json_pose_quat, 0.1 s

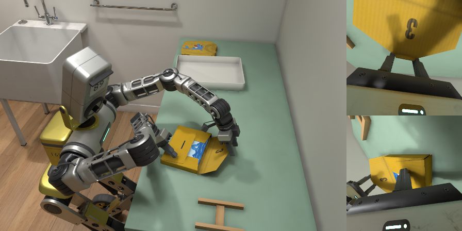R 375 52 840, 71 -15 -69, -68 15 -72, 0. L 620 82 888, 36 -7 -93, 21 98 0, 47. Base. Camera 506 -746 1777, -12 74 -66, 99 16 -1
{"right": {"position": [0.375, 0.052, 0.840], "rotation": [0.247, -0.578, 0.716, -0.305], "gripper": 0.000}, "left": {"position": [0.620, 0.082, 0.888], "rotation": [0.187, 0.102, 0.977, -0.018], "gripper": 0.047}, "base": [0.000, 0.000, 0.000]}

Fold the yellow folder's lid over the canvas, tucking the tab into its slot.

{"right": {"position": [0.374, 0.052, 0.832], "rotation": [0.237, -0.583, 0.718, -0.298]}, "left": {"position": [0.632, 0.080, 0.873], "rotation": [0.272, 0.100, 0.957, -0.025], "gripper": 0.041}}
